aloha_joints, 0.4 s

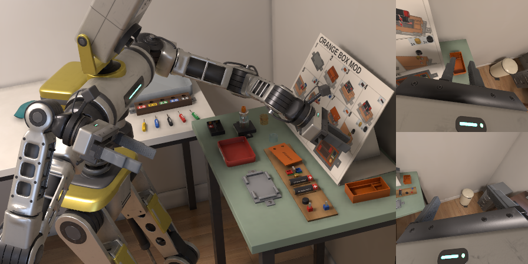R joints 3 67 70 140 -92 99 3, 309 -381 1251, 93 2 -37, 18 -90 39, 110. L joints 63 20 -59 89 -164 85 60, 633 110 1007, 78 13 -61, 15 -99 -1, 30. Torso joints 417. Base. Camera 772 -1229 1910, -32 78 -54, 94 32 -9
[1.103, 0.349, -1.030, 1.562, -2.857, 1.481, 1.049, 0.28, 0.050, 1.169, 1.227, 2.444, -1.612, 1.721, 0.050, 1.00, 0.417, 0.000, 0.000, 0.000]

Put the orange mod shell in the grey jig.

[1.246, 0.095, -1.299, 0.949, -2.826, 1.356, 1.388, 0.28, 0.050, 1.168, 1.227, 2.443, -1.612, 1.722, 0.049, 1.00, 0.416, 0.000, 0.000, 0.000]
